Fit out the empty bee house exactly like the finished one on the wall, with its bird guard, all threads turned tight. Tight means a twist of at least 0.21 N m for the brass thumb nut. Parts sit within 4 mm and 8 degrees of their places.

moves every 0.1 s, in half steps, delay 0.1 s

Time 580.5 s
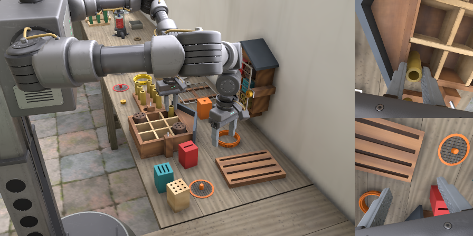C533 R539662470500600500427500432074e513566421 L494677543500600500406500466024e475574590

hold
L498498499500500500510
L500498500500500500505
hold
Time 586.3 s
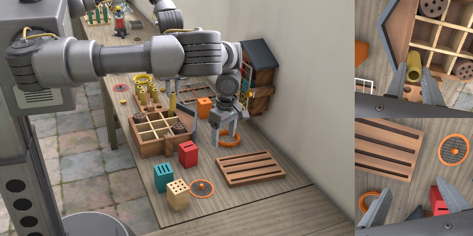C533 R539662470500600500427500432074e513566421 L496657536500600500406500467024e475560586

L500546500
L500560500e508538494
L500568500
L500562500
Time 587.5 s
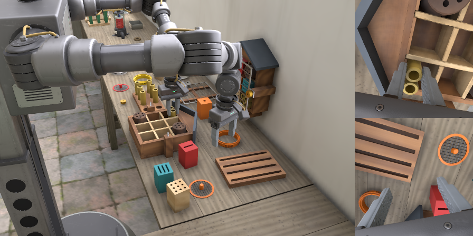C533 R539662470500600500427500432074e513566422 L496677537500600500406500467026e477573584

hold
L500498500
L500482500
L497462503
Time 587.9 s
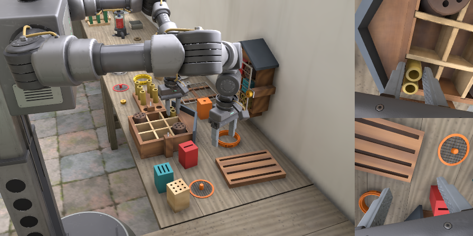C533 R539662470500600500427500432074e513566422 L496676537500600500406500467029e477572584

L484446518500508500500
L470442537500518500504
L457460554500528500500e471456556
L447486564499534502503
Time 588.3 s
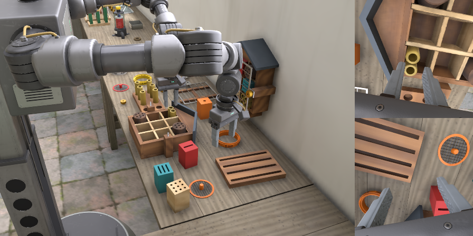C533 R539662470500600500427500432074e513566422 L492665542501600500403501475033e473563593

L443498571499536502500
L445500571500536500500
L444500569500536500500
L444500569502536501505
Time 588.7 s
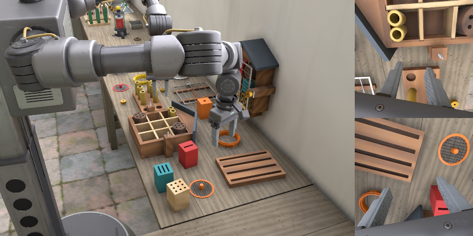C533 R539662470500600500427500432074e513566421 L480665557500600500400500501036e464562608

L443500571502536501500e447492564
L444500569500534500500e437502569
L444500567499534502500
L448504562499532502503e430518565
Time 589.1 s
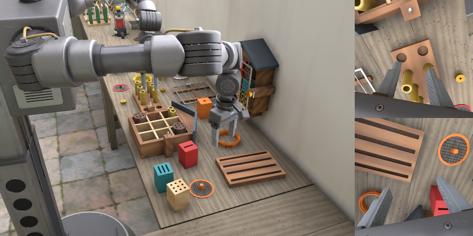C533 R539662470500600500427500432074e513566421 L468664571500600500404500527041e451562622

L463512547500524500500e449520543
L477518529502514501500e472522525
L490512512502508501500e488514511
L499504502e497504503
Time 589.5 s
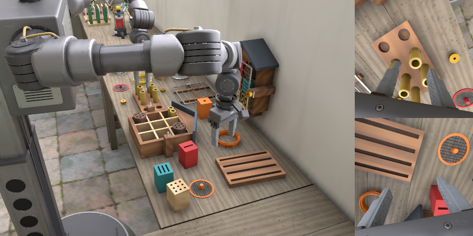C533 R539661470500600500427500432074e513566422 L461667580500600500409500542044e443566629

hold
L500500500
L500504500500500500492
L500522500
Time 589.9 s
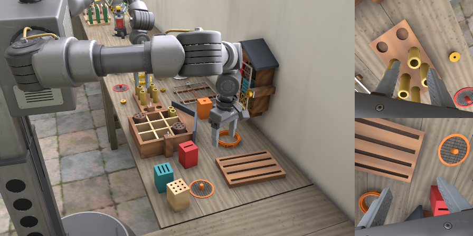C533 R539662470500600500427500432074e513566421 L461667580500600500410500543044e443566629

L498542499e501544502
L498548499500498500500e498554506
L499544502
L499528502
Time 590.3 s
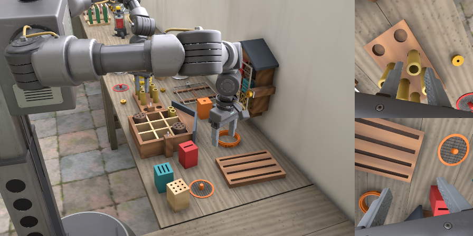C533 R539662470500600500427500432074e513566422 L461674580500600500410500543036e443573629

hold
hold
hold
L500500500500500500464
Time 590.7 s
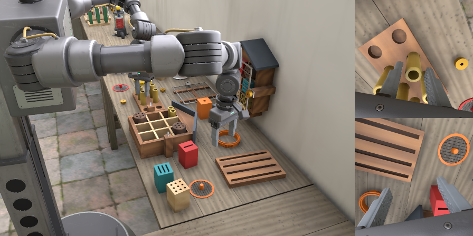C533 R539661470500600500427500432074e513566421 L461678580500600500409500542036e443577629

L500500500
hold
hold
hold
hold
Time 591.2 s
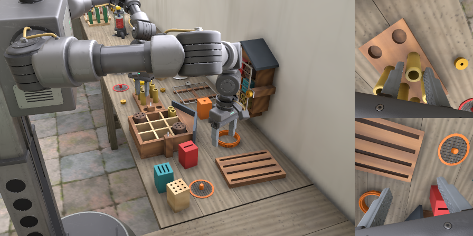C533 R539662470500600500427500432074e513566421 L461678580500600500409500542025e443577629

L500496500
L500478500
L500454500
L500422500
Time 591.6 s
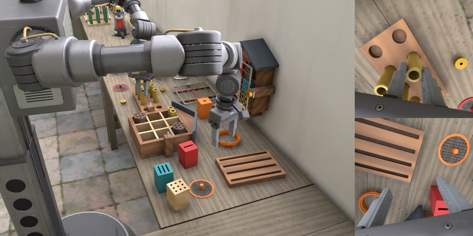C533 R539662470500600500427500432074e513566422 L461675580500600500409500542024e443573630

L501402496500502500500
L507396485500508500500
L516404474500516500500e510422480
L530438455501526502500
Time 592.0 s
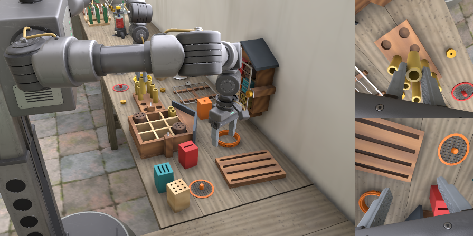C533 R539661470500600500427500432074e513566422 L462654579501600500411501546024e442558629

L542470437499534502500
L546492430500538500500
L548500431500538500500
L546500430500538500500
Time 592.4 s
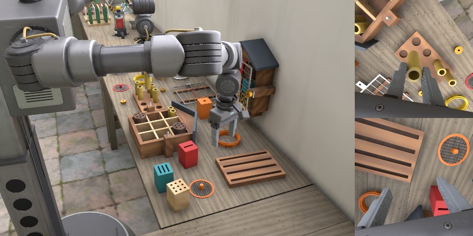C533 R539662470500600500427500432074e513566422 L471648566500600500425500567024e455554616

L544498432499538498500
L545500432499538498500e546492437
L545502432500538500500
L544508436500538500500
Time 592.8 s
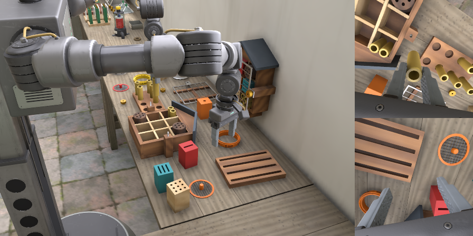C533 R539662470500600500427500432074e513566422 L480649551500600500447500585024e466553602

L539518441500534500500
L524532463498522499500
L511536484
L502524499
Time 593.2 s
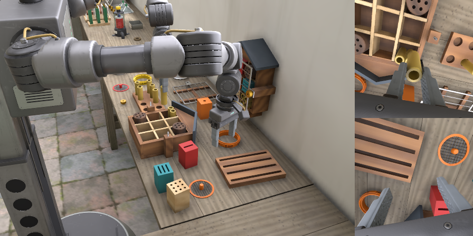C533 R539662470500600500427500432074e513566421 L487654540499600500466500594024e472558593

L499508502501500498500
hold
hold
L500510500
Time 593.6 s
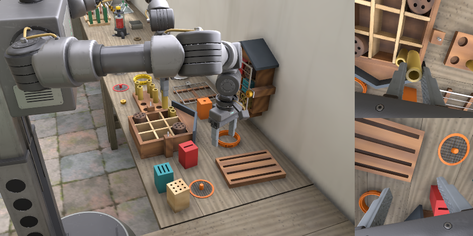C533 R539661470500600500427500432074e513566421 L488656541500600500466500594024e472559593

L499522502
L497536503
L499546502
L500560500
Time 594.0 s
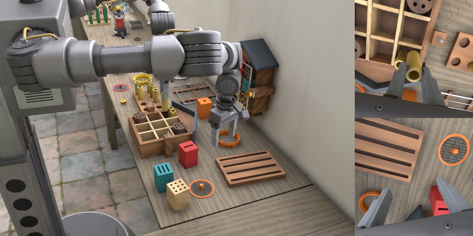C533 R539662470500600500427500432074e513566421 L487661541500600500466500594024e473564592

L501568498
L500564500e506544493
L500548500
L499526502
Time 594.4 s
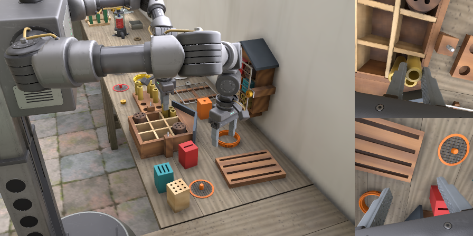C533 R539662470500600500427500432074e513566421 L487675541500600500466500594024e475574591

hold
L498500499
hold
hold
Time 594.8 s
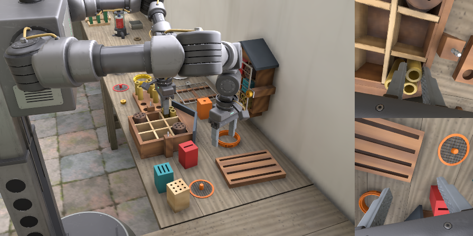C533 R539662470500600500427500432074e513566421 L487677541500600500466500594024e475575591

hold
L500498500500500500510
L500498500500500500505
hold
hold
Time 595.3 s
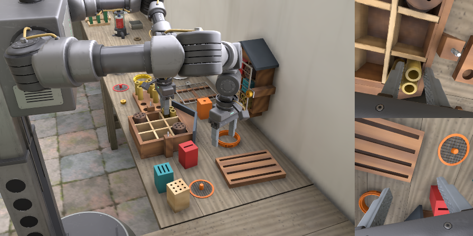C533 R539662470500600500427500432074e513566421 L487677541500600500466500594029e475575591

L500490500
L500470500
L495452515500498500500
L487440542500494500500
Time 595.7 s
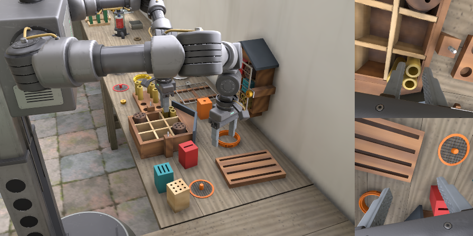C533 R539662470500600500427500432074e513566421 L487671542500600500466500594029e474571593

L477450570500488500506
L470476591500484500500
L466494605499482502510e438488588
L468502605499482502500e432490586
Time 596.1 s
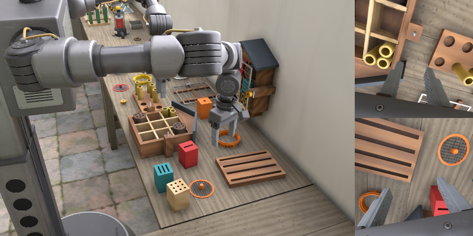C533 R539662470500600500427500432074e513566421 L481664560500600500456500590039e463565610

L469500603500482500504
L467500601502484501500
L472506586502486501500
L481516557500490500500
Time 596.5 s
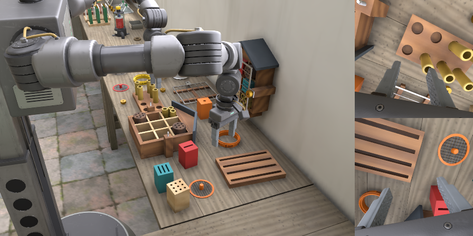C533 R539661470500600500427500432074e513566421 L475665581500600500445500584043e448565625

L491518529500494500500
L499510510
hold
hold
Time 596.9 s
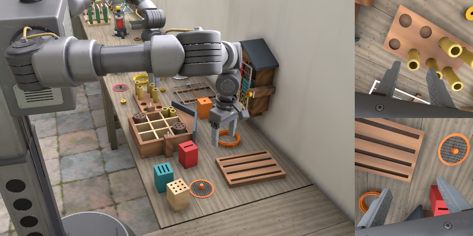C533 R539662470500600500427500432074e513566421 L474667585500600500443500582043e445567628

L498498499
L498510499500500500493
L498532499
L498548499
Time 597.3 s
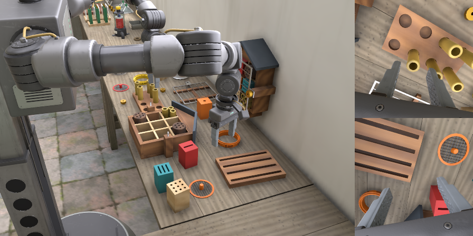C533 R539661470500600500427500432074e513566422 L474670585500600500443500582037e445569628

L500550500
L501536498
L500516500
L498502499
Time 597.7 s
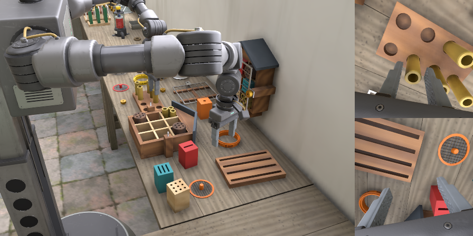C533 R539662470500600500427500432074e513566422 L474678585500600500443500582036e446574627

hold
hold
L500500500500500500464
hold
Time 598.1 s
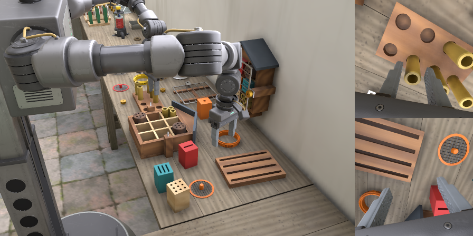C533 R539662470500600500427500432074e513566422 L473678584500600500443500582035e446574627

hold
hold
hold
hold
L500490500e503486497
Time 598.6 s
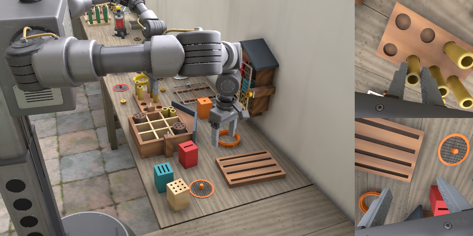C533 R539662470500600500427500432074e513566422 L473678585500600500443500582023e446575627

L501472498
L501446498
L500420500
L501404496
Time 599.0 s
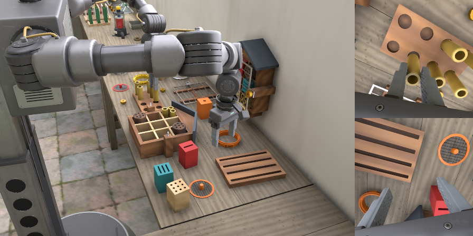C533 R539662470500600500427500432074e513566422 L474667584500600500443500582023e445567628

L501400490501498502500
L508416467501490502500e513438479
L519444437500482500500e540454456
L528470412500476500500e565476436
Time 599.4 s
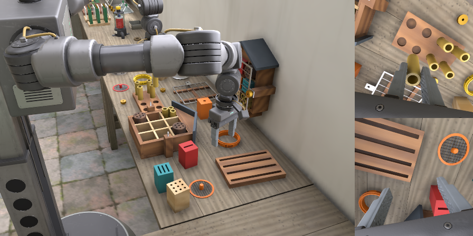C533 R539661470500600500427500432074e513566422 L476650577500600500437500578023e447554624

L531490405499472502500e572490428
L530500400500470500500e574498420
L528502400500472500500e568500418
L528500400498472499500e561502416
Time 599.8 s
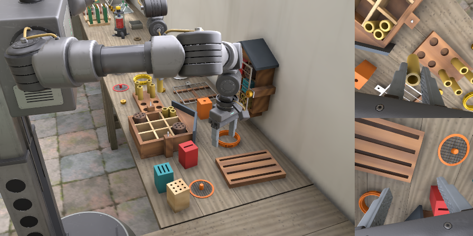C533 R539662470500600500427500432074e513566422 L482649557499600501423499563023e463553607

L528500400498470499500
L528504406500472500500
L525516416500476500500
L518528441500484500500
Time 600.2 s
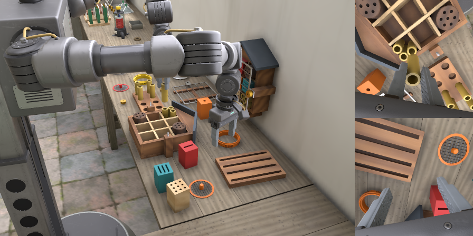C533 R539662470500600500427500432074e513566422 L488650537499600501412499547023e473555589

L509534469499492498500
L502528492499496498500
hold
L499502502
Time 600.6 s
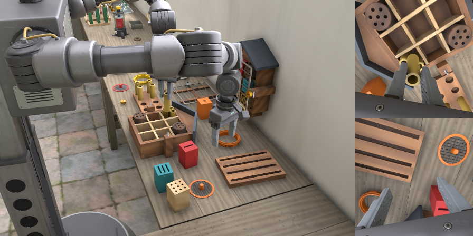C533 R539662470500600500427500432074e513566421 L489656533500600500410500543023e476560585

hold
hold
L498502499
L498506499
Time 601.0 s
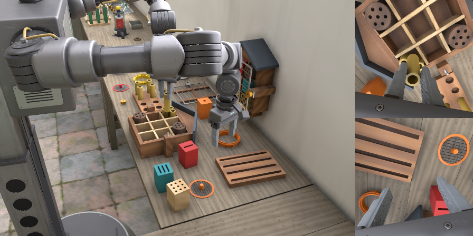C533 R539662470500600500427500432074e513566421 L489656533500600500410500543023e476560586

L498512499
L498518499
L498530499
L500544500
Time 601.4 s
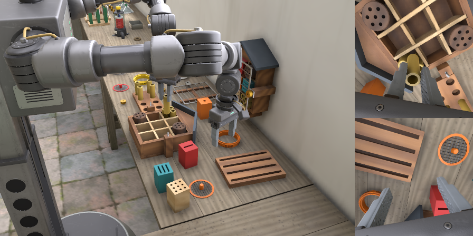C533 R539662470500600500427500432074e513566421 L489660532500600500410500543023e476563585

L500560500e507542492
L500570500e507548492
L500562500e504546493
Re500500500 L500546500e502534494
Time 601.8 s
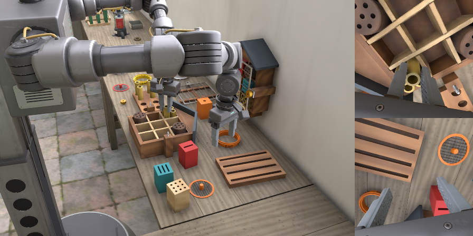C533 R539662470500600500427500432074e513566421 L489673532500600500410500543023e478573583

L500526500
hold
hold
hold
hold
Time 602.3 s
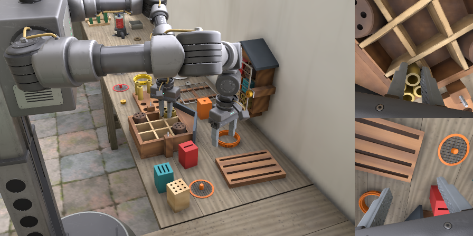C533 R539662470500600500427500432074e513566421 L489677532500600500410500543023e478575583

L500500500500500500510
L500500500500500500506
hold
hold
L500496500
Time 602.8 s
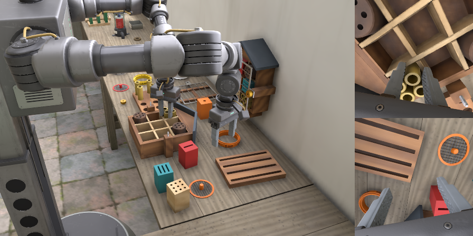C533 R539662470500600500427500432074e513566421 L489677532500600500410500543029e478575583

L500476500
L498456506500500500504
L496446534500504500500
L493446565500506500508
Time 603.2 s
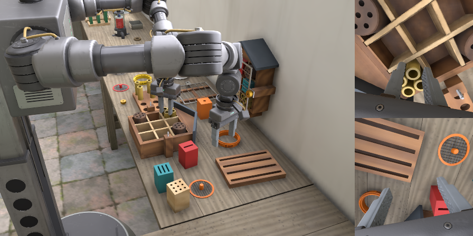C533 R539662470500600500427500432074e513566422 L489670534500600500410500543033e476570587

L491466591500506500500
L491490608500506500505
L490500616499508502500e443488592
L490500616499508502504e439486586
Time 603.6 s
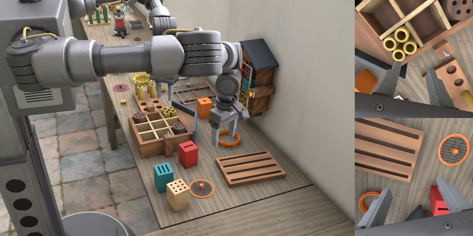C533 R539662470500600500427500432074e513566421 L487664554500600500412500547042e466565605

L491500612500508500500
L489500612502508501504
L489500612502508501500
L491500614500508500505
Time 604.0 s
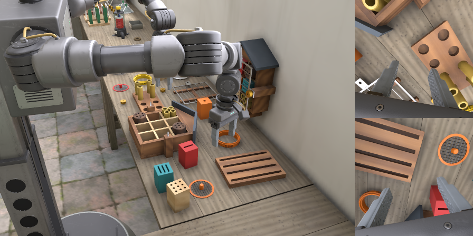C533 R539662470500600500427500432074e513566421 L485665578499600500415499553050e452564622

L491498614500508500500e434494553
L491498614501508498505
L492500610501508498500e437512544
L491500612502508501504e443516537
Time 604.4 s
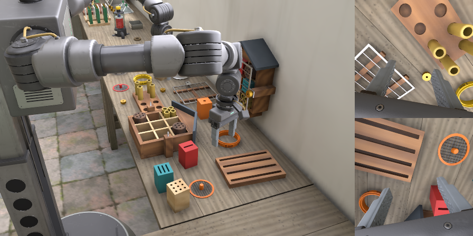C533 R539662470500600500427500432074e513566422 L483664603500600500418500558060e437564633

L489500612502508501500e452508527
L491500614500508500504e453504525
L491498612500508500500e458514523
L491498614502508501505
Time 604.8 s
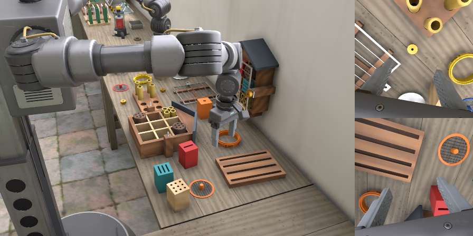C533 R539662470500600500427500432074e513566422 L481664627500600499422500563068e427567638

L489502614502508501500
L491502612502508499503
L493514600501506498500
L492530588500506500500e514534496
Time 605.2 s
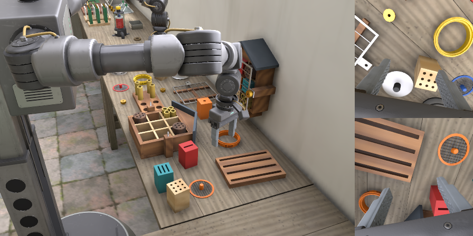C533 R539662470500600500427500432074e513566422 L479665651500600500426500567076e425569639

L497540551
L499542518
L502526501
hold
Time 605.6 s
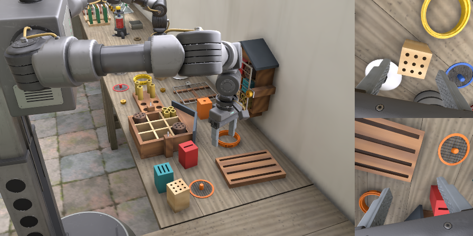C533 R539661470500600500427500432074e513566421 L478673661499600499427500568076e428575638

hold
hold
L500502500500500500487
L500506500
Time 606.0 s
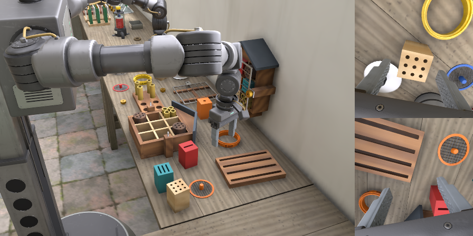C533 R539661470500600500427500432074e513566421 L478673660500600500427500568076e428575638

L500510500
L498510499
L498510499
L500512500502502499500
